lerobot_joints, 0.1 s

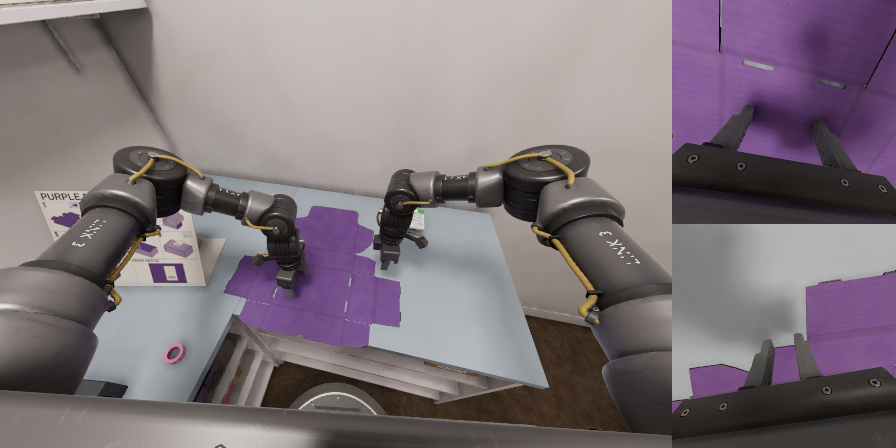R joints 88 13 -115 86 -65 3 76, 527 -130 44, -4 0 -100, -100 5 4, 26. L joints 86 18 -118 103 -62 -10 76, 456 149 15, 0 1 -100, 99 -14 0, 76. Torso joints 768. Base. Head 3 48. Camera 127 4 662, 67 3 -74, 5 -100 0
{"right_j1.pos": 88.4, "right_j2.pos": 13.3, "right_j3.pos": -115.4, "right_j4.pos": 85.8, "right_j5.pos": -64.7, "right_j6.pos": 2.5, "right_j7.pos": 75.7, "right_grip.pos": 24, "left_j1.pos": 85.9, "left_j2.pos": 17.9, "left_j3.pos": -118.4, "left_j4.pos": 102.9, "left_j5.pos": -62.2, "left_j6.pos": -10.2, "left_j7.pos": 75.6, "left_grip.pos": 69, "t1.pos": 767.9, "forward.pos": 0.0, "left.pos": 0.0, "turn_left.pos": 0.0, "pan.pos": 3.0, "tilt.pos": 48.0}

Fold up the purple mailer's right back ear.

{"right_j1.pos": 88.5, "right_j2.pos": 13.2, "right_j3.pos": -115.5, "right_j4.pos": 85.3, "right_j5.pos": -64.7, "right_j6.pos": 2.8, "right_j7.pos": 75.4, "right_grip.pos": 24, "left_j1.pos": 85.0, "left_j2.pos": 17.7, "left_j3.pos": -118.7, "left_j4.pos": 102.0, "left_j5.pos": -61.4, "left_j6.pos": -10.7, "left_j7.pos": 74.9, "left_grip.pos": 69, "t1.pos": 767.1, "forward.pos": 0.0, "left.pos": 0.0, "turn_left.pos": 0.0, "pan.pos": 3.0, "tilt.pos": 48.0}
